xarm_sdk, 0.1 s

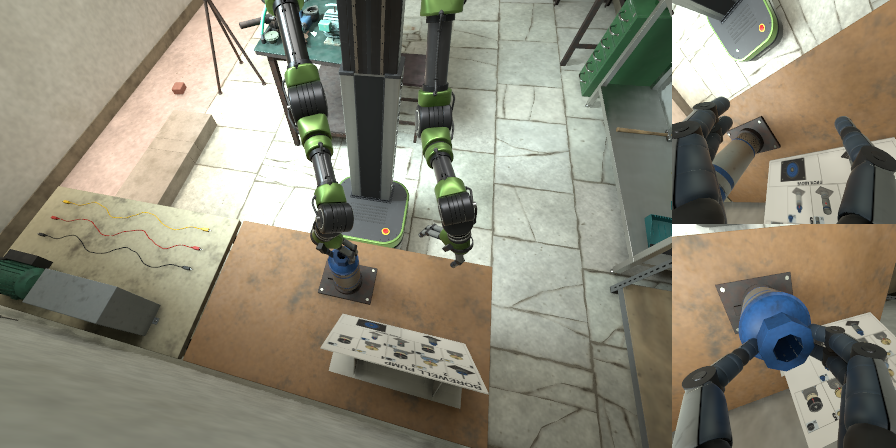R 675 59 1073, 3 28 -96, 7 96 28, 49, tips 0 -34 144, 12 33 146, -12 32 147. L 575 348 1038, -17 -24 -96, 56 78 -29, 116, tips 0 67 146, 12 -66 147, -12 -66 147. Base. Camera 1019 225 1961, -44 -21 -87, -24 96 -10
right.set_servo_cartesian([675.3, 59.1, 1073.0, 163.7, 0.6, 175.8])
right.set_gripper_position(331)
right.move_thumb(0.0, -33.8, 144.5)
right.move_index(11.5, 32.7, 146.3)
right.move_middle(-11.5, 32.1, 146.5)
left.set_servo_cartesian([575.0, 347.8, 1037.6, -163.1, 0.0, 144.3])
left.set_gripper_position(781)
left.move_thumb(0.0, 67.0, 145.7)
left.move_index(11.5, -66.1, 146.6)
left.move_middle(-11.5, -65.9, 146.8)
base.move(0.0, 0.0, 0.0)

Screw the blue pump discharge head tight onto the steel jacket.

right.set_servo_cartesian([674.5, 61.1, 1072.8, 163.2, 0.1, 140.8])
right.set_gripper_position(229)
right.move_thumb(0.0, -14.9, 140.5)
right.move_index(11.5, 16.8, 143.3)
right.move_middle(-11.5, 17.7, 143.5)
left.set_servo_cartesian([575.3, 348.2, 1037.3, -163.1, 0.0, 144.3])
left.move_thumb(0.0, 67.8, 145.2)
left.move_index(11.5, -66.4, 146.1)
left.move_middle(-11.5, -66.0, 146.8)
